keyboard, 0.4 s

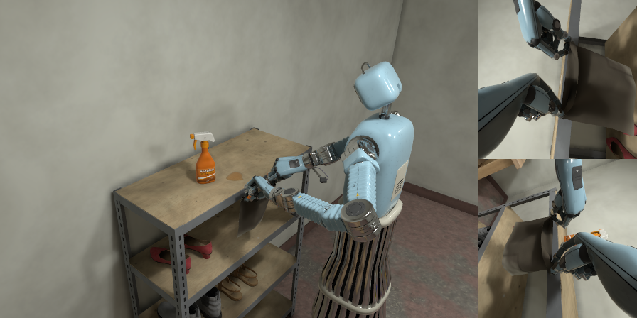R 156 825 1400, -23 80 55, -96 -8 -28, 0, tips 18 79 126, 22 93 127, 6 66 80, -10 65 57, -22 63 50. L 40 826 1275, -73 68 6, 16 25 -95, 0, tips 15 -76 127, 18 -91 126, 7 -73 70, -10 -65 57, -22 -63 50. Camera 2027, 0 46 89, 100 -1 0

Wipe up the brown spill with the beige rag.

R> a5 r9 w4 k1 e1 l1 thumb -1 -6 3 index -2 6 3 L> a6 r10 w6 thumb 0 10 4 index -2 -10 4 ring -1 0 -1
